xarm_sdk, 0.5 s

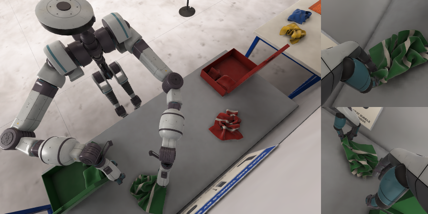R 714 -290 1004, -9 0 -100, 100 -1 -9, 56, tips 22 20 153, 30 96 154, 5 96 154. L 901 -96 908, 0 1 -100, -72 69 1, 0, tips 22 -50 152, 30 -73 153, 6 -69 154. Base. Camera 942 -53 1988, -38 20 -90, 58 81 -7
right.set_servo_cartesian([713.8, -290.1, 1003.8, -174.7, -0.2, 89.5])
right.set_gripper_position(397)
right.move_thumb(21.5, 19.9, 153.4)
right.move_index(30.0, 95.6, 154.5)
right.move_middle(5.5, 96.2, 154.3)
left.set_servo_cartesian([900.5, -95.8, 907.9, 179.6, 0.4, -133.8])
left.set_gripper_position(1)
left.move_thumb(21.9, -50.2, 151.7)
left.move_index(29.9, -72.7, 153.4)
left.move_middle(5.5, -68.6, 154.1)
base.move(0.0, 0.0, 0.0)

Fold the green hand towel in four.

right.set_servo_cartesian([713.8, -289.8, 1003.7, -174.7, -0.2, 89.5])
right.set_gripper_position(399)
right.move_thumb(21.6, 20.0, 153.4)
right.move_index(30.0, 96.1, 154.4)
right.move_middle(5.6, 95.5, 154.2)
left.set_servo_cartesian([888.3, -53.6, 918.5, 179.4, 0.1, -133.9])
left.set_gripper_position(0)
left.move_thumb(25.1, -76.4, 139.8)
left.move_index(29.3, -56.9, 147.4)
left.move_middle(6.6, -59.1, 149.2)
base.move(0.0, 0.1, 0.0)
